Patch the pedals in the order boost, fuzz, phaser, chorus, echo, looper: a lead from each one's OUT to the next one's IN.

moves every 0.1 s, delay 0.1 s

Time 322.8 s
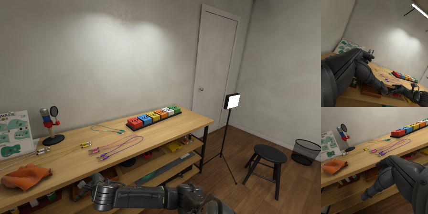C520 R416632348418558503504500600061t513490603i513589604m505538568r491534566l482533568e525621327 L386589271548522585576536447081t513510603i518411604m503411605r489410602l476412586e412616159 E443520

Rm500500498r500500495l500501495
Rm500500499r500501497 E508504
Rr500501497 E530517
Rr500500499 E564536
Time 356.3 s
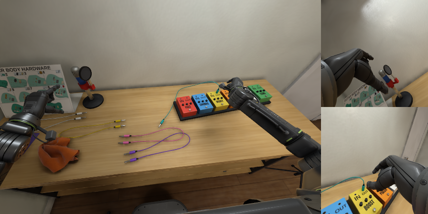C548 R586612381488572569569456558015t513520604i513559605m505536562r492534555l482533550e609591270 L404586332500562579500579438060t513511603i513412604m505463562r491467556l482467550e385602215 E494549

hold
hold
Re497505500
Re490517497
Re482530494
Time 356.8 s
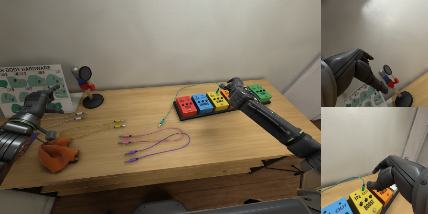C548 R586612381487572569569456558015t513520604i513559605m505536562r492534555l482533550e609591269 L404586332500562579500579438060t513511603i513412604m505463562r491467556l482467550e385602214 E494549

Re474539493
R501500499e468542493
Re463542495
Re459539497
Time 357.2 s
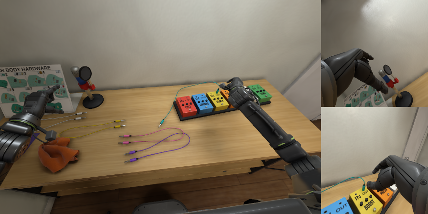C548 R586612381487572568569457558015t513520604i513559605m505536562r492534555l482533550e602602267 L404586332500562579500579438060t513511603i513412604m505463562r491467556l482467550e385602214 E494549

R501501498e467529498
hold
R501500499
hold
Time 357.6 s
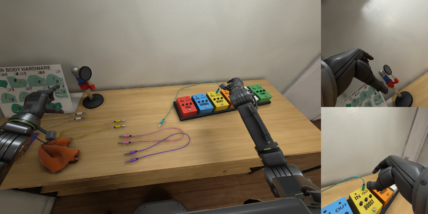C548 R586612381487572569569457558015t513520604i513559605m505536562r492534555l482533550e591612266 L404586332500562579500579438060t513511603i513412604m505463562r491467556l482467550e386602214 E494549

hold
R500499499
hold
R496494492501497497500
R491487483503493493500
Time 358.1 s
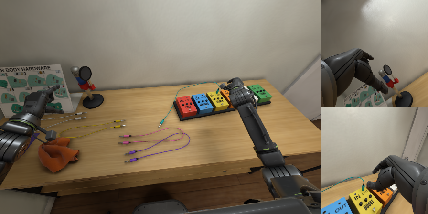C548 R586612381487572569568456558015t513520604i513559605m505536562r492534555l482533550e591612266 L404586332500562579500579438060t513511603i513412604m505463562r491467556l482467550e385602214 E494549

R487481475505489488500
R485478471506486485500
R484478470507484484500
R483478470507483483500
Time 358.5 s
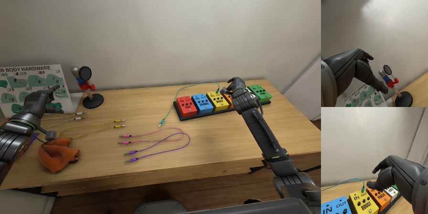C548 R582606374488570571555445563015t513520604i513559605m505536562r492534555l482533550e596611260 L404586332500562579500579438060t513511603i513412604m505463562r491467556l482467550e385602214 E494549

R483478471507483483500
R483477471507483483500
R483477470507483483500
R484477470507482483500
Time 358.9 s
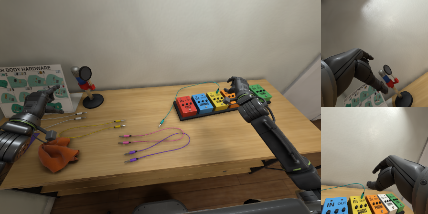C548 R577599364488566574530431566015t513520604i513559605m505536562r492534555l482533550e605606251 L404586332500562579500579438060t513511603i513412604m505463562r491467556l482467550e385602214 E494549

R484477470507482483500
R483478471507483483500
R483478471506484485500
R484479473505486487500e519469484
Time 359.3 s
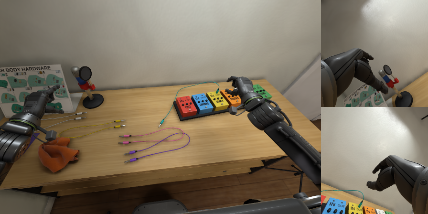C548 R571592355486563576503423564015t513520604i513559605m505536562r492534555l482533550e613596243 L404586332500562579500579438060t513511603i513412604m505463562r491467556l482467550e385602215 E494549

R488484479504490490500e514476488
hold
hold
hold
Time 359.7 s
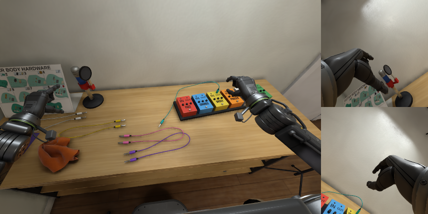C548 R567587349484562577487421560015t513520604i513559605m505536562r492534555l482533550e618588239 L404586332500562579500579438060t513511603i513412604m505463562r491467556l482467550e385602215 E494549

R500499499
hold
B500499500
B500495500
B499489500
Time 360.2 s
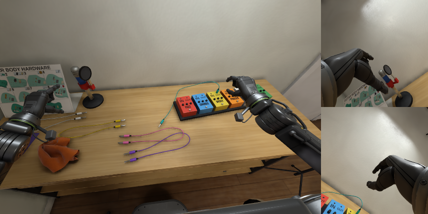C548 R567586349484562577487421560015t513520604i513559605m505536562r492534555l482533550e619588239 L404586332500562579500579438060t513511603i513412604m505463562r491467556l482467550e386602215 E494549

B499481500
B498473500
B498465500
B497458500
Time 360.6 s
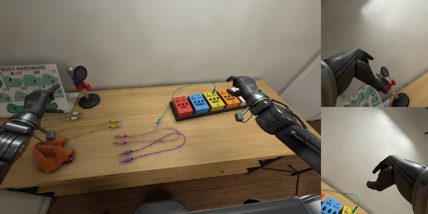C548 R568586349484562577487421560015t513520604i513559605m505536562r492534555l482533550e617588239 L404586332500562579500579438060t513511603i513412604m505463562r491467556l482467550e384602215 E494549

B497452500
B496447500
B496443500
B496438500
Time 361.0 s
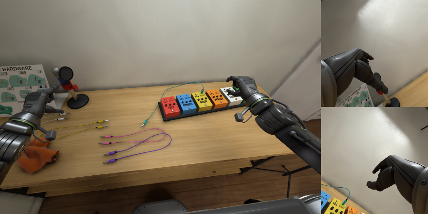C548 R567586349484562577487421560015t513520604i513559605m505536562r492534555l482533550e616588239 L404586332500562579500579438060t513511603i513412604m505463562r491467556l482467550e383602215 E494549

B496435500
B496432500
B495430499
B495428499
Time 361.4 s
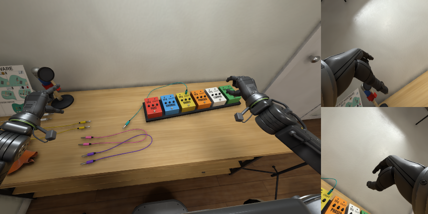C548 R567586349484562577487421560015t513520604i513559605m505536562r492534555l482533550e615588239 L404586332500562579500579438060t513511603i513412604m505463562r491467556l482467550e382602215 E494549

B495428500
B496428500
B496430500
B496432500
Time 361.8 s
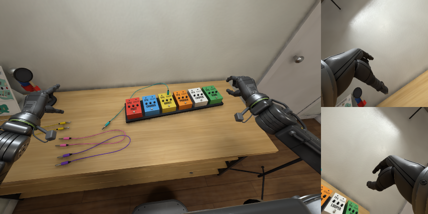C548 R567586349484561577487421560015t513520604i513559605m505536562r492534555l482533550e614588239 L404586332500562579500579438060t513511603i513412604m505463562r491467556l482467550e381602215 E494549

B496436500
B496439500
B496444500
B496449500
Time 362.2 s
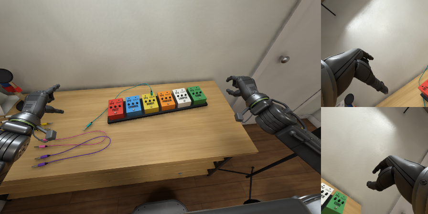C548 R567587349484562577487421560015t513520604i513559605m505536562r492534555l482533550e615588239 L403586332500562579500579438060t513511603i513412604m505463562r491467556l482467550e382602215 E494549

B497455500
B498461500
B498468500
B498475500
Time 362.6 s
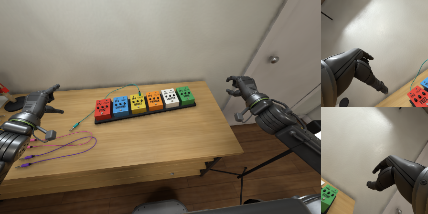C548 R567587349484561577487421560015t513520604i513559605m505536562r492534555l482533550e616588239 L403586332500562579500579438060t513511603i513412604m505463562r491467556l482467550e383602215 E494549

B499482500
B500490500
hold
hold
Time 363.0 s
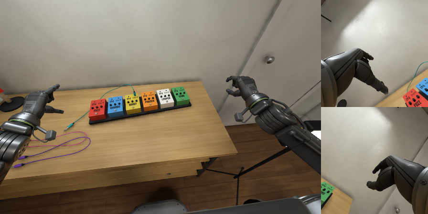C548 R567587349484561577488421560015t513520604i513559605m505536562r492534555l482533550e617588239 L403586332500562579500579438060t513511603i513412604m505463562r491467556l482467550e384602215 E494549

hold
hold
hold
L490508502497496498500t500498501i500502501
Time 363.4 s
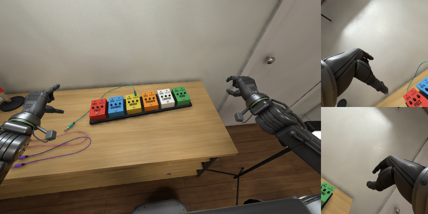C548 R567586349484562577487421560015t513520604i513559605m505536562r492534555l482533550e618588239 L404586332500562579500579438060t513511603i513412604m505463562r491467556l482467550e386602215 E494549

L476518506494492496500t500493501i500508501
L465526509491488493500t500489501i500512501
L462529510489485491500t500488501i500512500
L461529510487483490500i500511500
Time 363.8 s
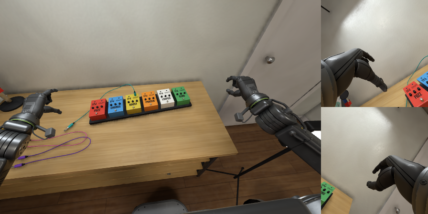C548 R567586349484562577487421560015t513520604i513559605m505536562r492534555l482533550e618588239 L396592334496567574510574433049t513504604i513422606m505463562r491467556l482467550e386603216 E494549

L462530509486481490500i500511500
L463530509486481490500t500496498i500512500
L464532509487481490500t500493499i500511500
L465533509487481490500t500490500i500505500
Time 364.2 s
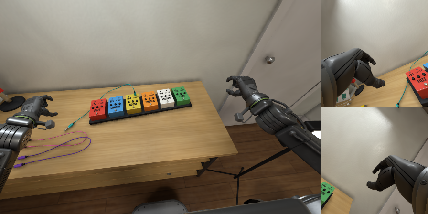C548 R567586349484562577487421560015t513520604i513559605m505536562r492534555l482533550e618588239 L383603337491579561532560427033t513495605i513436606m505463562r491467556l482467550e388606221 E494549

L466535509486482490500t500489500i500504500
L468537509486482490500t500489500
L470539508486482490500t500496500i500508499r500499499
L473540507487481490500i499501500e507504530
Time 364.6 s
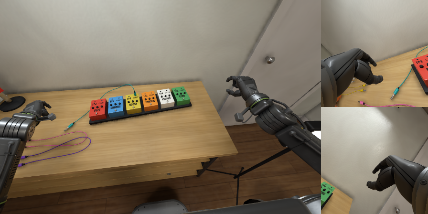C548 R567586349484562577487421560015t513520604i513559605m505536562r492534555l482533550e618588239 L372615340490588546554544428018t513483605i513441606m505463562r491467556l482467550e390609230 E494549

L475542507486481490500t499500500i500501500
L478543506486481490500t500497500i500497500
L480545506486482490500
L483546505487482490500
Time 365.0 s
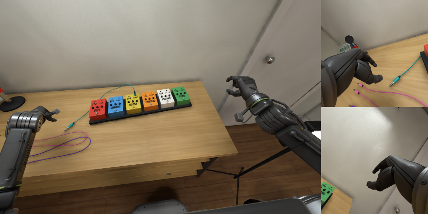C548 R567586349484562577487421560015t513520604i513559605m505536562r492534555l482533550e618588238 L363630342493595529573525436016t513482605i513442605m505463562r491466555l482467550e393610240 E494549

L486547504487482490500
L489546503489485492500
L492544502492489494500
L495536501
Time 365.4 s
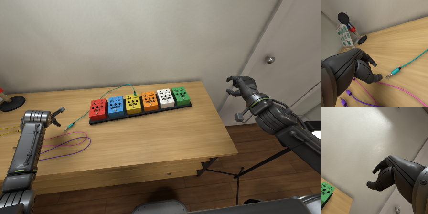C548 R567586348484562577487421560015t513520604i513559605m505536562r492534555l482533550e618588238 L358648344500599513586507450015t513480605i513441605m505463562r491466555l482467550e398611252 E494549

L497527500498497499500
L498515499
L499508499
hold
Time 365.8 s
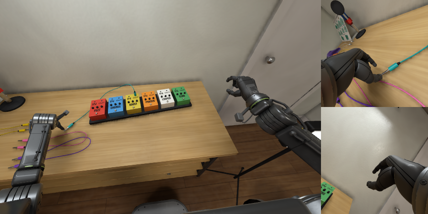C548 R567586348484562577487421560015t513520604i513559605m505536562r492534555l482533550e618588238 L358655344501599511588505452015t513480605i513441605m505463562r491466555l482467550e400612254 E494549

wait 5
L499500499
hold
hold
hold
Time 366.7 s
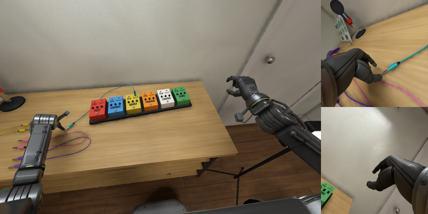C548 R567586349484562577487421560015t513520604i513559605m505536562r492534555l482533550e618588238 L358655344500599511588505452015t513480605i513441605m505463562r491466555l482467550e400612255 E494549

L505503508
L509507517
L513511524
L513513524
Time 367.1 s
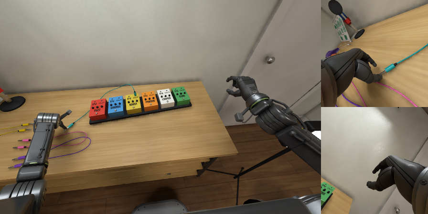C548 R567586349484561577487421560015t513520604i513559605m505536562r492534555l482533550e618588238 L359657347500599511588505452015t513480605i513441605m505463562r491466555l482467550e401611257 E494549

L511515518
L507515511
L503513504
L501510501
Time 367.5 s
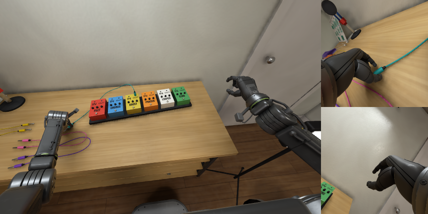C549 R567586348484562577487421560015t513520604i513559605m505536562r492534555l482533550e618588238 L362662353500599511588505452015t513480605i513441605m505463562r491466555l482467550e405610264 E494549

L501507500
L500504500
hold
hold
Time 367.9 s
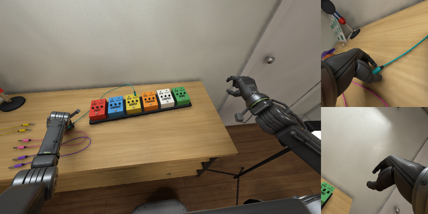C548 R567587349484561577487421560015t513520604i513559605m505536562r492534555l482533550e618588239 L362664354500599512588505452015t512480604i513441605m505463562r491466555l482467550e406610266 E494549

hold
L499502498t501497500i500502500
L499500497t501495500i500504500
hold
Lt501495500i500504500
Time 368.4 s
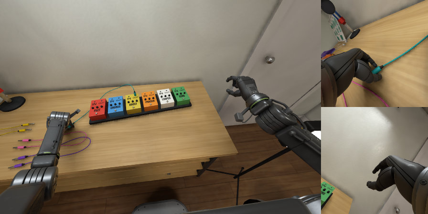C548 R567587349484562577487421560015t513520604i513559605m505536562r492534555l482533550e618588238 L363664354501599511587505452011t512477605i513444605m505463562r491466555l482467550e406610266 E494549

Lt500495500i500504500
Lt500495500i500504500
L499500499t500495500i500504500
L499499499t500495500i500505500
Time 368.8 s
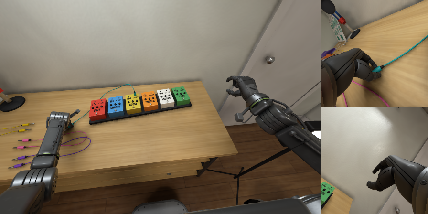C548 R567586349484561577487421560015t513520604i513559605m505536562r492534555l482533550e618588238 L363664353500599512588505452005t513473605i513448605m505463562r491466555l482467550e406610265 E494549

L499493499500503500500t500498500i500501500
L499487499500507500500t500494498i500505498m500500499
L500484500501513500500t501490496i502509496m500500497r500500498l500500498
L500486500501519500500t501487495i502512495l501500498
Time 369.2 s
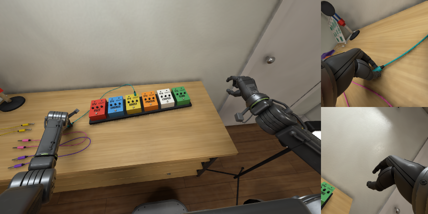C549 R567586348484562577487421560015t513520604i513559605m505536562r492534555l482533550e618588238 L362661353501599511585505448003t513472605i513449605m505463562r491466555l482467550e405610264 E494549

L500489499500522500500i502511496m500500497r500500498
L500492500500524499500m500500497r500500498l501499498
L500494501500525499500r500500498
L500497502501525499500m500500497r500500498l500500498
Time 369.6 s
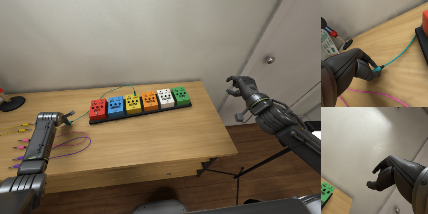C548 R567586348484561577487421560015t513520604i513559605m505536562r492534555l482533550e618588238 L363658354504599511570505429002t513471604i514450605m505463558r492466553l483467547e401609261 E494549

L500500502501525500500
L500503501501525500500m500500498r500500498l500500498
L500506500500525500500m500500498r500500498
L500507499500524500500
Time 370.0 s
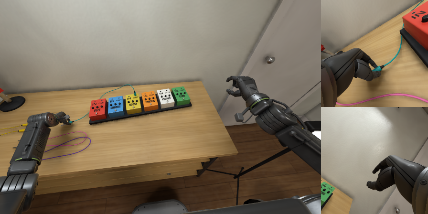C548 R567586348484561577487421560015t513520604i513559605m505536562r492534555l482533550e618588238 L363659354507599509543505410002t513471604i514450605m505463555r492466550l482466545e396605261 E494549

L500507500500520500500m500500498r500499498l500499498
L500508500500515500500
L500509500501509500500
L501510499500505501500
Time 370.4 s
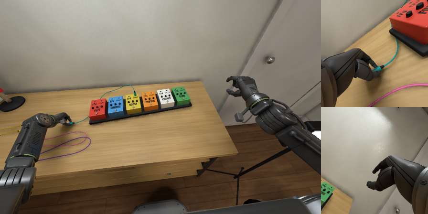C548 R567586348484562577487421560015t513520604i513559605m505536562r492534555l482533550e618588238 L363661355509599507526505404002t513471604i514450605m505463554r492465548l482466543e396603263 E494549

L502508499499502505500m500499499r500499499l500499499
L502504499497500511500
L503501499495499517500
L503501499494499521500
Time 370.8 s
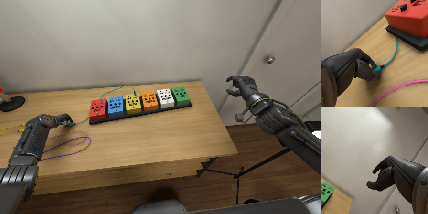C548 R567586348484561577487421560015t513520604i513559605m505536562r492534555l482533550e618588238 L363664355500600505523505403002t513470604i513449605m505462553r492464547l482465542e397603264 E494549

L504501500494499522500
L504502500495499522500
L503502500495499522500
L503502500494499523500
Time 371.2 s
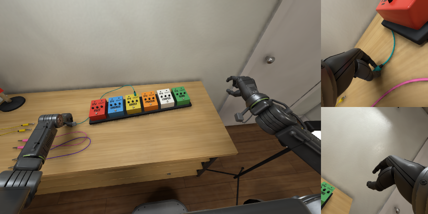C548 R567587349484561577487421560015t513520604i513559605m505536562r492534555l482533550e618588238 L363664355478598499523505403002t513470604i513449605m505462553r492464547l482465542e398605263 E494549

L503503500494499523500
L503503500494499523500
L503503500494498522500
L503503500494498522500
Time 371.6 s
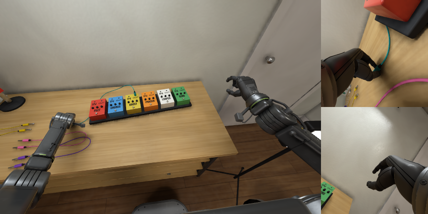C548 R567587349484562577487421560015t513520604i513559605m505536562r492534555l482533550e618588238 L364664355454588493523504403002t512470604i513449605m505462553r492464547l482465542e401608264 E494549

L502502500495499521500
L502502500496499518500
L501501499497500512500
hold
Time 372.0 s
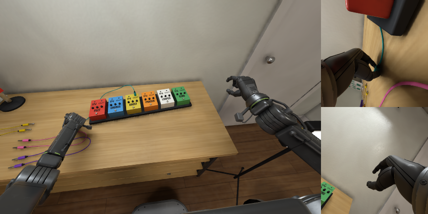C548 R567586349484562577487421560015t513520604i513559605m505536562r492534555l482533550e618588238 L364664355436575487523504403002t512470604i513449605m505462553r492464547l482465542e406609266 E494549

hold
hold
L499488499t503487496i502515495
L499475499501499499500t504480492i504521491l500500501e488496494
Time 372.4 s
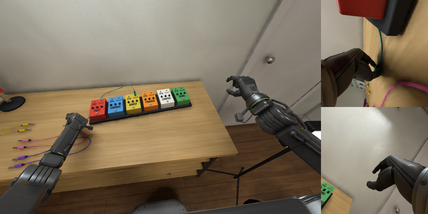C548 R567586348484562577487421560015t513520604i513559605m505536562r492534555l482533550e618588238 L364664355433573487523503403002t512470604i513449605m505462553r492464547l482465542e407609266 E494549

L498460500504497495500t504478491i504523490
L497451502508495490500
L495450504511494486500
L493453505513493484500
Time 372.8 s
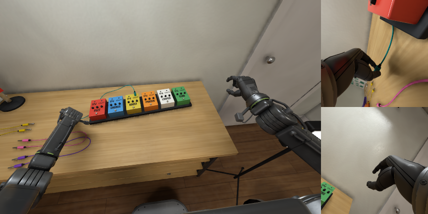C548 R567586348484561577487421560015t513520604i513559605m505536562r492534555l482533550e618588238 L364652355439578488527507404002t513471604i513450605m505462553r492464547l481465543e402608264 E494549

L492457507514493483500
L491459509514492482500
L489463513514492482500
L485467517514492482500
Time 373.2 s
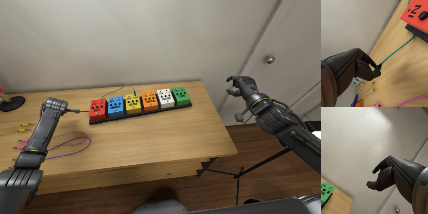C548 R567586348484562577487421560015t513520604i513559605m505536562r492534555l482533550e618588238 L362638358456590497537515408002t514471604i513450605m505462553r492464547l481465543e398605263 E494549

L482473521514492482500
L481479524514492482500
L482485524514492482500
L484490521514492483500
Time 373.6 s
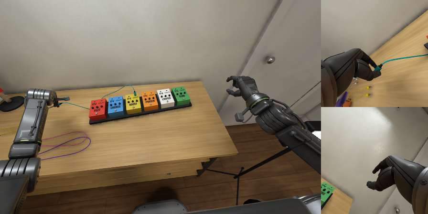C549 R567586348484562577487421560015t513520604i513559605m505536562r492534555l482533550e618588238 L356629367478597510551520416002t514471604i514450605m505462553r492464547l481464543e398598271 E494549

L488494515514492483500t501477490l501500499
L494497511515492483500
L502499510515492482500
L509499511514492482500
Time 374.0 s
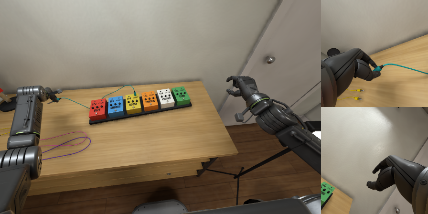C549 R567586348484562577487421560015t513520604i513559605m505536562r492534555l482533550e618588238 L354628373496597524562521425002t511470604i514450605m505462553r492464547l482465543e399595275 E494549

L517499513514492482500
L524499514514492482500t506478491
L528500515514492483500
L528501517514492482500
